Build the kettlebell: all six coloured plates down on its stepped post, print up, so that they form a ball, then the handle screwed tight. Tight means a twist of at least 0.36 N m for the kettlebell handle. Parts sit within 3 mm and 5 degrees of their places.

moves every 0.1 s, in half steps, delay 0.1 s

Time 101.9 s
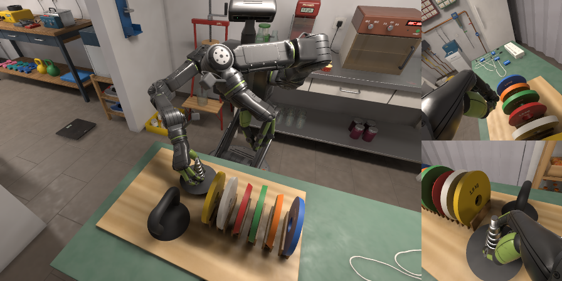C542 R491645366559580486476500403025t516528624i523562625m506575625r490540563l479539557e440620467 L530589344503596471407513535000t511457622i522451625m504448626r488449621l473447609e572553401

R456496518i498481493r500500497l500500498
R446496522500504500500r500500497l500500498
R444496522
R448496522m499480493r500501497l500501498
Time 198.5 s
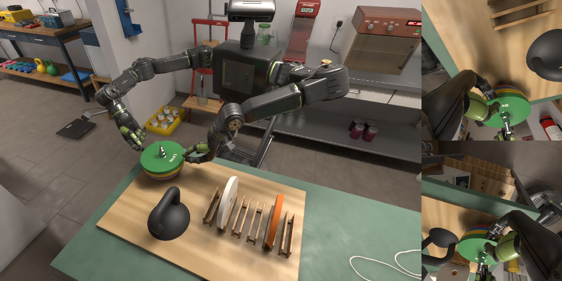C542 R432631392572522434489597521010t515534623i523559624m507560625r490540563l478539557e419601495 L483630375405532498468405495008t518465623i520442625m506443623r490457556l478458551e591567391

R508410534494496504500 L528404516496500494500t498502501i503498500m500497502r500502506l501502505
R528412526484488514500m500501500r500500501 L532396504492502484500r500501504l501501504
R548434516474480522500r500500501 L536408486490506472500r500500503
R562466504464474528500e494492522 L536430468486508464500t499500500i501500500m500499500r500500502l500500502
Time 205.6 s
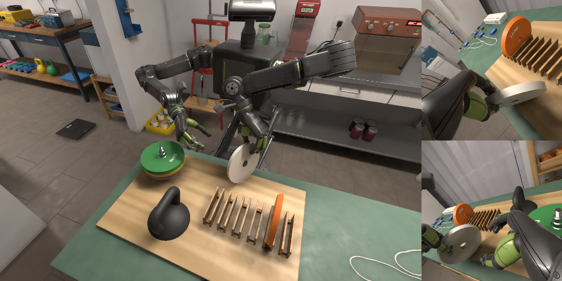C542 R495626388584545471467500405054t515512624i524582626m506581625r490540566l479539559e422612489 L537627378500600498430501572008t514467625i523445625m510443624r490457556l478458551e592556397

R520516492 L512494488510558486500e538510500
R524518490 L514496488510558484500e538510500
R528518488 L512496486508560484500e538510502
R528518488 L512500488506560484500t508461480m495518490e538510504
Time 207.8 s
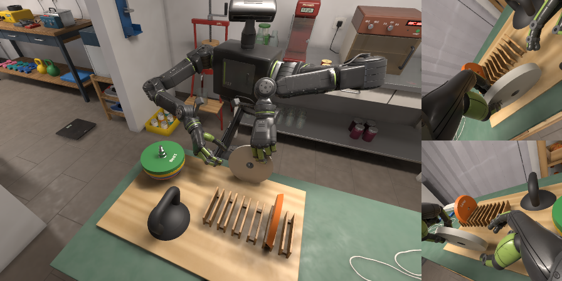C542 R510636381584545471468499405054t515512624i524582626m506581625r490540566l479539559e431622479 L544627369528595488537500593008t517467625i523443626m505445624r490457556l478458551e615566398

R526514498492502504500
R536520492492502504500
R540520486494502502500
R540522482496502500500
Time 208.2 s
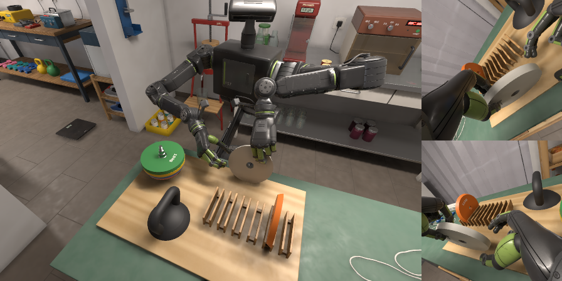C542 R516639379583546468467494406054t515512624i524582626m506581625r490540566l479539559e437629476 L544627369528595488537500593008t517467625i523443626m505445624r490457556l478458551e615566398

R540520482 Lt500461480
R532516486
R524512490
R512506496
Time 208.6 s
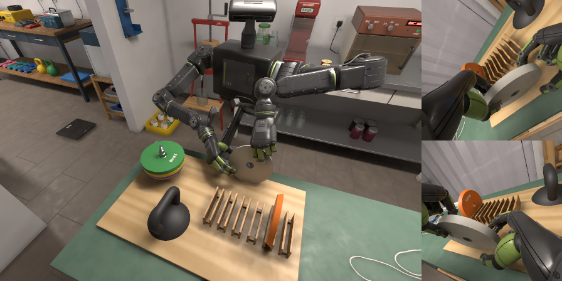C542 R523644375583546467466493406054t515512624i524582626m506581625r490540566l479539559e443634472 L544627369528595488537500593008t516467625i523443626m505445624r490457556l478458551e615566398

hold
hold
R498498502t500507500i500495500m500495500 Lt499461480m500511495
hold
Ri500495500m500495500
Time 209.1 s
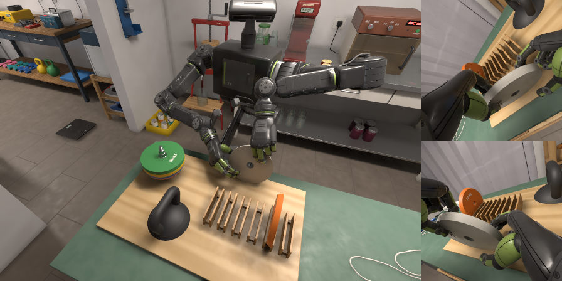C542 R524644374583545467466493406048t515516624i524579626m506579625r490540566l479539559e444635471 L544627369528595488537500593008t516467625i522443626m506444624r490457556l478458551e615566398

Rt500504500i500494500m500495500
Rt500504500i500494500m500495500
Ri500494500m500495500
Rt500504500i500494500m500495500
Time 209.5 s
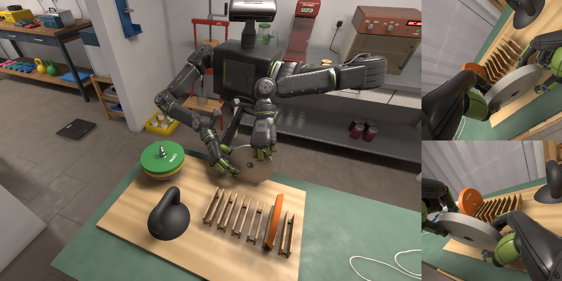C542 R525644374583545467466493406036t515521624i524572626m506572625r490540566l479539559e444635471 L544627369528595488537500593008t516467625i522443626m506444624r490457556l478458551e615566398

Rt500504500i500494500m500495500
Rt500504500i500494500m500495500
Rt500505500i500494500m500495500
Rt500505500i500494500m500495500
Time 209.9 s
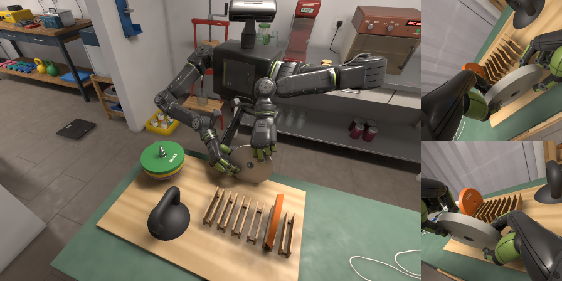C542 R525644374583545467466493406024t515526625i524564626m506566625r490540566l479539559e444635471 L544627369528595488537500593008t516467625i522443626m506444624r490457556l478458551e615566398

Rt500505500i500494500m500495500 Lt498461480
Rt500505500i500493500m500495500
Rt500505500i499493500m500495500
Rt499500500i499498499m500495500
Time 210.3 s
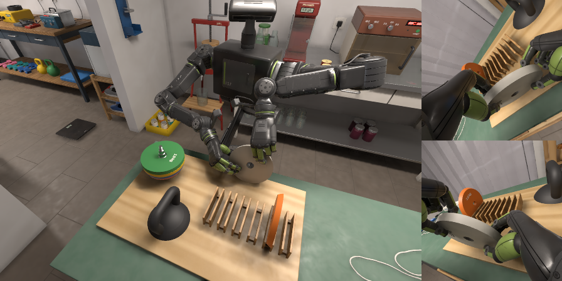C542 R524644374583545467466493406012t515531625i525557626m506560625r490540566l479539559e444635471 L544627369528595488537501593008t515467625i522443626m506444624r490457556l478458551e615566398

Rt500508498i498494498m500497499
Rt502523491i497488495m499492495r500500497l500500498
Rt504535483i496482492m499486491l501500497
R500494502t505537482i496480491m499484491r500500497
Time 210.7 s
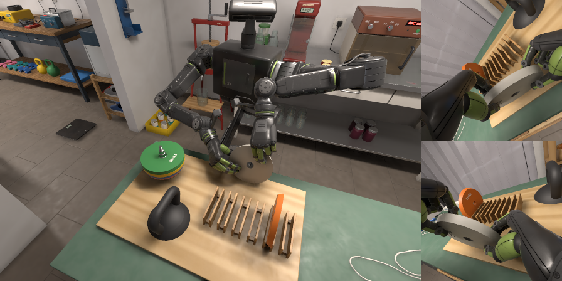C542 R525644374583545467466493406009t515533624i523556626m506558625r490540564l478539558e444635471 L544627369528595488537501593008t515467625i522443626m506444624r490457556l478458551e615566398

R500478502500500496500i497480490r500500497l501501498 L500482504502500502500
R500458504500498492500r500500497l501500498 L500466504506500508500
R490442510512492488500r500500497l500500498 L492456502522494514500
R478438516526486484500t508536482i497481491r500500497l500500498 L482452502538488518500
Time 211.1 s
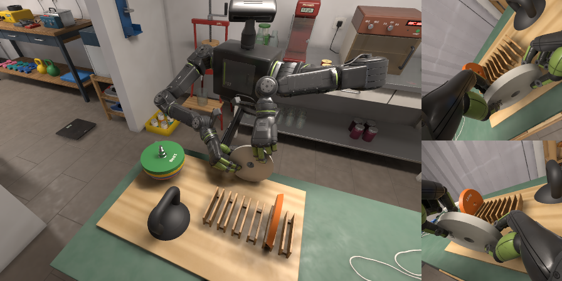C542 R524641374585543469467497406008t513533624i523555625m509557624r490540561l479540555e442630470 L544624369524597492536499593008t515466624i523442626m506443625r490457556l478458551e618566399

R468438518532488478500 L476454500544484524500
R464442518532492476500r500501498l500501498 L476458500544480528500
R468446518532494474500 L480460500542476530500e506504500
R472448518532496472500 L482462502538474530500t499463481i498519491m499515493
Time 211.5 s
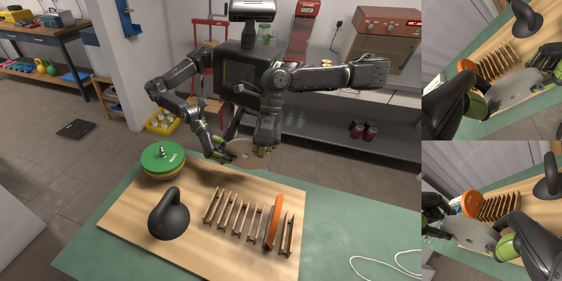C542 R518630378592535485475524406008t512534624i521556626m509556624r490541558l479540553e435614471 L539617369505597525526474593008t514465624i523442626m506442625r490457556l478458551e618567399

R470450518530500472500t510536482i498480491r499501499l500501499 L482468502536470530500
R470458520530504474500 L484476504536468528500t501464481i497518492
R470464518532508474500 L484482506536466526500i495514494
R472470516532512476500i491484493r500501499 L486486506536464526500t505464482i495512496m500517492
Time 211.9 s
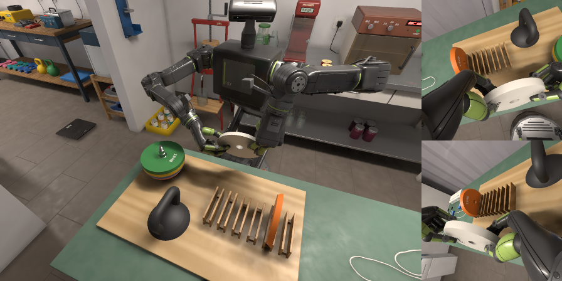C542 R512622381597520489480551416007t512533624i530553625m509556623r490541557l478541551e432612474 L534611370476585548513454588007t508464624i527444625m505440626r490457556l478458551e620570398

R474476516534514478500t511537481 L488492508536462524500t507465482i495512495m500519491
R474480518534514478500e486480514 L490496510534460520500t509466483i495515494m501520490
R474484518534516480500t513535482i495479490m496483491r500501499 L488500510534460520500
R474486516536520482500 L488504510534460518500t511467483i496517492e516514504
